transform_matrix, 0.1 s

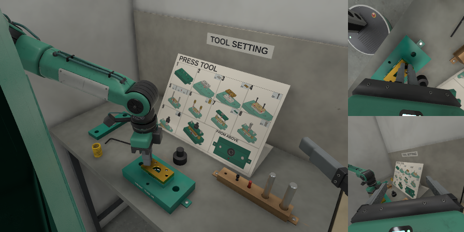R 526 -18 316, 40 92 -7, 92 -40 -5, 110. L 359 347 73, 1 -1 -100, 70 72 0, 9. Base. Camera 150 -91 555, 47 68 -56, 82 -57 0
right matrix: 0.078 0.915 0.395 0.526 0.044 -0.399 0.916 -0.018 0.996 -0.054 -0.072 0.316; gripper: 0.110
left matrix: -0.715 0.699 0.005 0.359 0.699 0.715 -0.007 0.347 -0.009 -0.001 -1.000 0.073; gripper: 0.009
base: 0.000 0.000 0.000

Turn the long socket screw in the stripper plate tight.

right matrix: 0.077 0.915 0.395 0.526 0.044 -0.399 0.916 -0.018 0.996 -0.054 -0.071 0.316
left matrix: -0.319 0.948 0.002 0.359 0.948 0.319 -0.005 0.347 -0.005 0.001 -1.000 0.073; gripper: 0.000
